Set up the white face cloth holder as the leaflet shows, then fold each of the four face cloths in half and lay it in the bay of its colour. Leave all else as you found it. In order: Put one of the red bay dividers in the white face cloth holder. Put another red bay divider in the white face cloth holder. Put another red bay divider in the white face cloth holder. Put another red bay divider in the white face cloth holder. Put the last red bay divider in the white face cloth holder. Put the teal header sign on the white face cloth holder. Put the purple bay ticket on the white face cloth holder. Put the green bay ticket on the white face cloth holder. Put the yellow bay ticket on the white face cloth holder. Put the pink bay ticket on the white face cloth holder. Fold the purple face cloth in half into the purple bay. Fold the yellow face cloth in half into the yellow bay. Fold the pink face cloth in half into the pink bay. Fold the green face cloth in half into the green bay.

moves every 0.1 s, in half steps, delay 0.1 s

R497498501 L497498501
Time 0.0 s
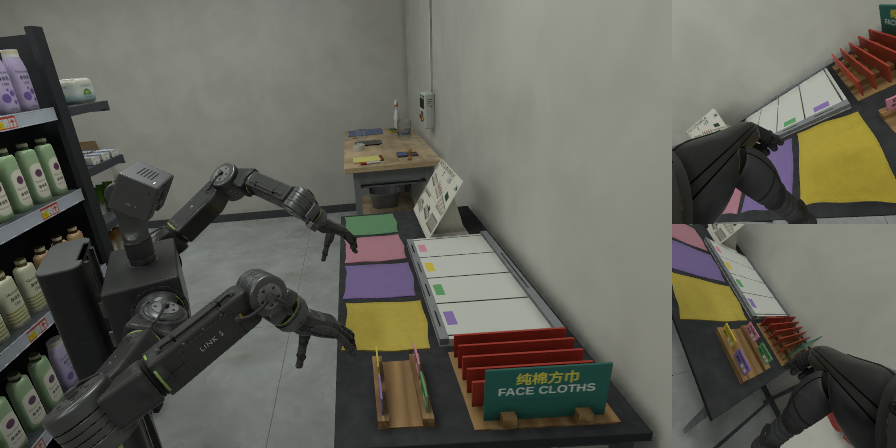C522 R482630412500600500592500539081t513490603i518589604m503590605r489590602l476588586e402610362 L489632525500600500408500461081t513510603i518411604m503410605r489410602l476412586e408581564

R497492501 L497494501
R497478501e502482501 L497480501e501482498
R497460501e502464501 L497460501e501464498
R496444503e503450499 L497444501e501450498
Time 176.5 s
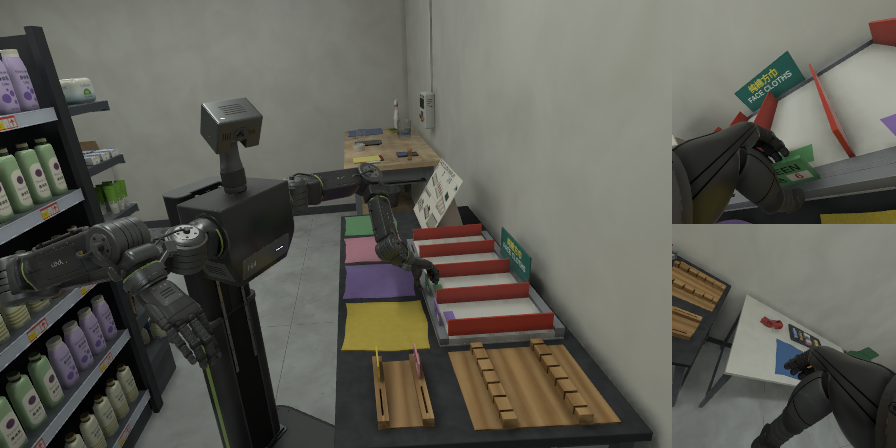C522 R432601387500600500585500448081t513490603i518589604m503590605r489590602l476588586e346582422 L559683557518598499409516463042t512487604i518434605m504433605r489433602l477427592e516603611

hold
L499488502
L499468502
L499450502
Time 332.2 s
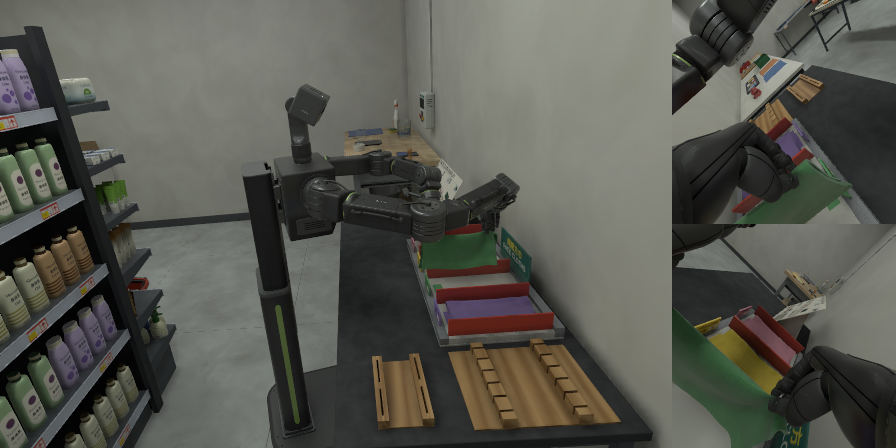C522 R610643567500600503501497600000t514527604i518539605m503537605r489538603l476540592e549604506 L564643563500600500501500600000t513472604i518460605m504461605r490462602l477461592e532600655

B505454501
B504458500
B504462500
B503467501
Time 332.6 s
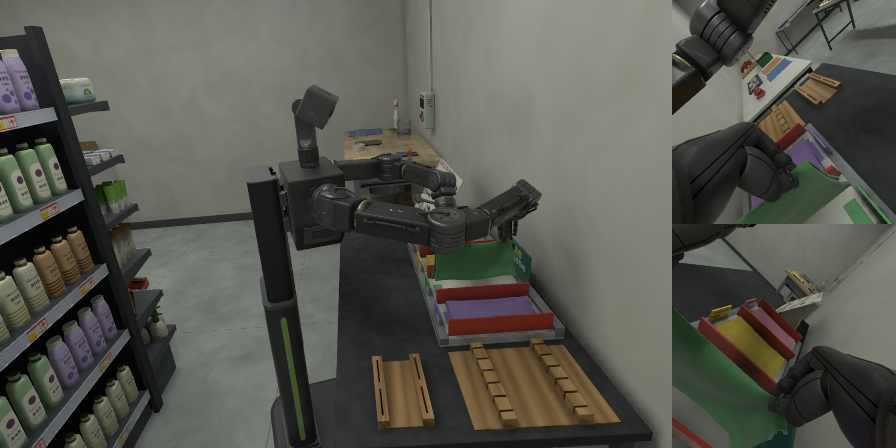C522 R617643548500600503501497600000t514527604i518539605m503537605r489538603l476540592e556604487 L571643545500600500501500600000t513472604i518460605m504461605r490462602l477461592e538600636

B503472501
B503476500
B502481500
B501486501
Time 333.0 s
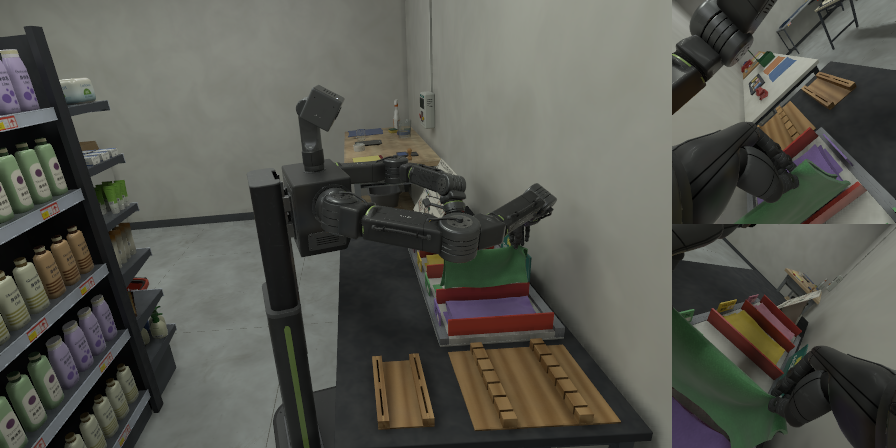C522 R621643537500600503501497600000t514527604i518539605m503537605r489538603l476540592e560604475 L575643534500600500501500600000t513472604i518460605m504461605r490462602l477461592e543600624

B501492500
hold
hold
hold
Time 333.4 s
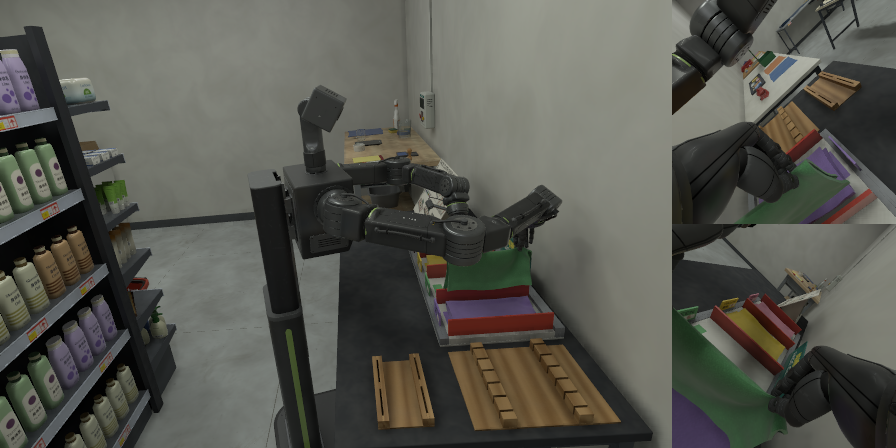C522 R622643535500600504501496600000t514527604i518539605m503537605r489538603l476540592e561604471 L576643531500600500501500600000t513472604i518460605m504461605r490462602l477461592e544600620

R497498501
hold
hold
hold
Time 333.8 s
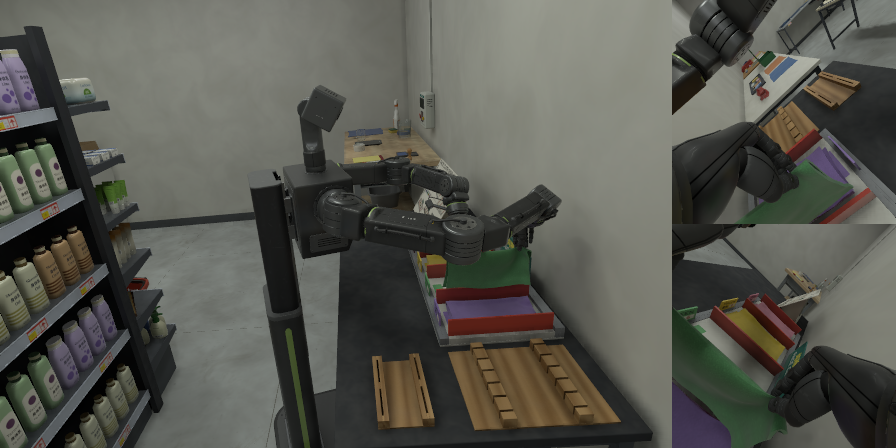C522 R622643535500600503501497600000t514527604i518539605m503537605r489538603l476540592e561604472 L576643531500600500501500600000t513472604i518460605m504461605r490462602l477461592e544600620

hold
hold
hold
hold
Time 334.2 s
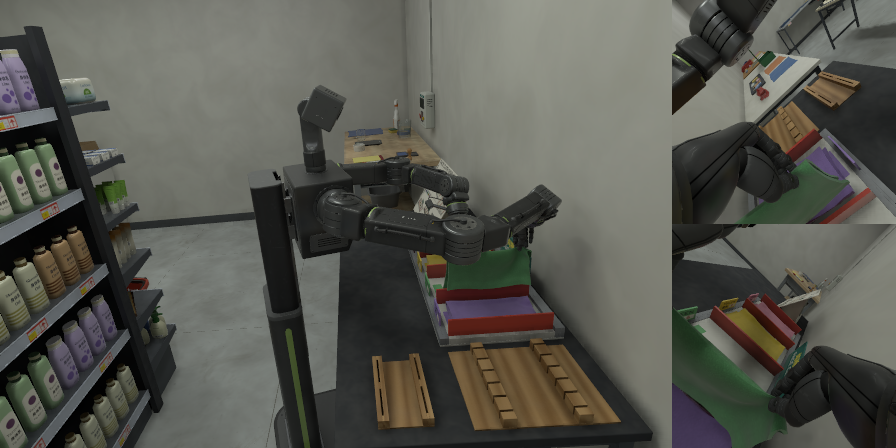C522 R622643535500600503501497600000t514527604i518539605m503537605r489538603l476540592e561604472 L576643531500600500501500600000t513472604i518460605m504461605r490462602l477461592e544600620

hold
hold
hold
hold
